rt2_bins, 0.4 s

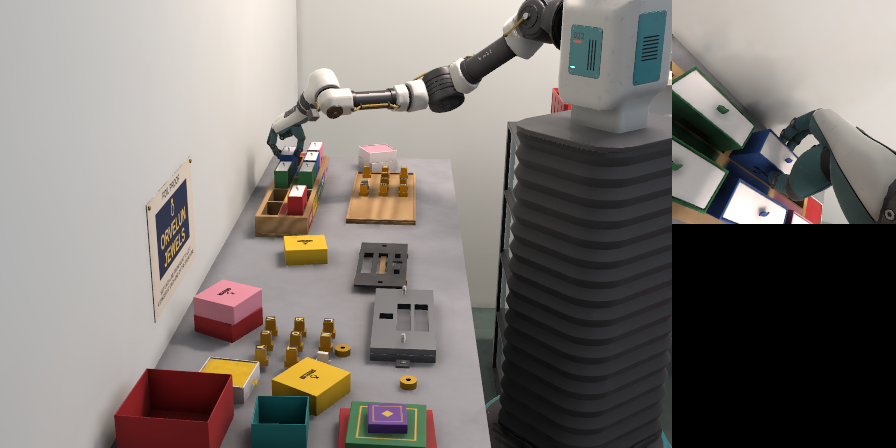R 414 -692 106, -21 -23 -95, 76 -65 -1, 31, tips 15 24 124, 23 70 125, 6 70 125, -11 43 56, -22 42 51. Base. Camera 1643 1292 738, -54 -77 -34, -82 57 0

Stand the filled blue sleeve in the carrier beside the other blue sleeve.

0 128 127 118 130 128 128 211 128 128 128 128 128 128 128 128 128 128 128 128 128 128 128 128 128 128
